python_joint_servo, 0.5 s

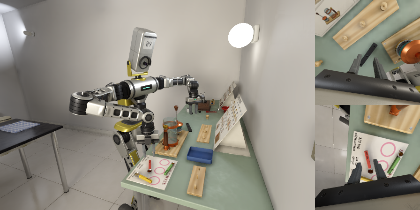R joints 98 68 -117 125 -99 72 -73, 341 -272 867, 0 0 -100, 76 65 0, 35. L joints 87 69 -89 128 -92 90 -155, 341 259 942, 0 0 -100, -55 -83 0, 35. Torso joints 406. Base. Camera 819 -798 1314, -59 76 -26, 80 60 -5
right.servo_j([1.703, 1.188, -2.041, 2.179, -1.736, 1.259, -1.268])
right.gripper.move(0.035)
left.servo_j([1.522, 1.209, -1.548, 2.231, -1.598, 1.568, -2.706])
left.gripper.move(0.035)
torso.move(0.406)
base.move(0.000, 0.000, 0.000)

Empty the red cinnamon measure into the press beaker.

right.servo_j([1.655, 1.173, -2.057, 2.159, -1.782, 1.215, -1.257])
right.gripper.move(0.032)
left.servo_j([1.522, 1.208, -1.549, 2.229, -1.601, 1.568, -2.706])
